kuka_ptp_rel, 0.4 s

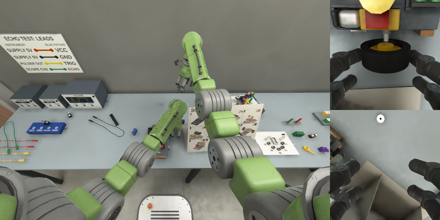R joints -7 58 25 26 54 -140 104, 694 -120 1088, 0 0 -100, 74 -68 0, 57, tips 19 -37 146, 18 37 146, -18 37 146, -18 -37 146. L joints -31 15 44 33 36 -111 -114, 523 -66 849, 0 -1 -100, 100 -2 0, 50, tips 19 33 146, 18 -33 148, -18 -44 147, -18 45 147. Torso joints 764. Base. Head 0 52. Camera 111 -1 1604, 62 0 -79, 0 -100 0

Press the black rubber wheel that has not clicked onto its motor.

L: PTP_REL {A1 0.77, A2 -0.93, A3 0.72, A4 0.57, A5 0.26, A6 -0.51, A7 -0.51}
L: GRIP(35.1)
